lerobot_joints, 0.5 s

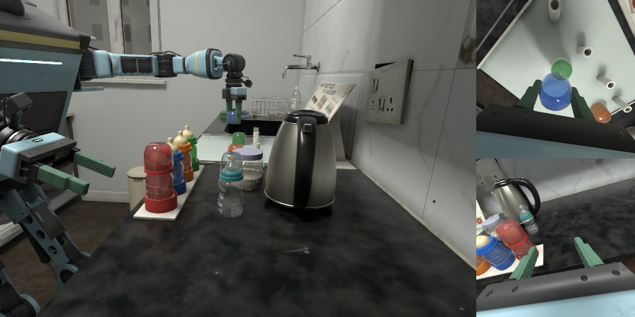R joints 86 63 -86 139 -5 -66 85, 504 -208 105, 92 18 -35, 19 -98 0, 72. L joints 120 67 -91 77 -90 92 -122, 529 524 116, 2 1 -100, 74 -67 1, 56. Torso joints 417. Base. Camera 856 -582 276, -25 93 -27, 96 27 3
{"right_j1.pos": 85.8, "right_j2.pos": 63.1, "right_j3.pos": -85.5, "right_j4.pos": 139.3, "right_j5.pos": -5.1, "right_j6.pos": -65.8, "right_j7.pos": 85.3, "right_grip.pos": 65, "left_j1.pos": 119.6, "left_j2.pos": 66.9, "left_j3.pos": -91.4, "left_j4.pos": 77.0, "left_j5.pos": -89.7, "left_j6.pos": 91.7, "left_j7.pos": -121.8, "left_grip.pos": 51, "t1.pos": 417.0, "forward.pos": 0.0, "left.pos": 0.0, "turn_left.pos": 0.0}

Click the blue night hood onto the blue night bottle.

{"right_j1.pos": 86.3, "right_j2.pos": 63.2, "right_j3.pos": -85.2, "right_j4.pos": 139.6, "right_j5.pos": -4.5, "right_j6.pos": -66.0, "right_j7.pos": 85.0, "right_grip.pos": 65, "left_j1.pos": 123.5, "left_j2.pos": 60.4, "left_j3.pos": -92.0, "left_j4.pos": 90.9, "left_j5.pos": -86.7, "left_j6.pos": 93.9, "left_j7.pos": -101.4, "left_grip.pos": 41, "t1.pos": 414.3, "forward.pos": 0.1, "left.pos": 0.0, "turn_left.pos": 0.0}
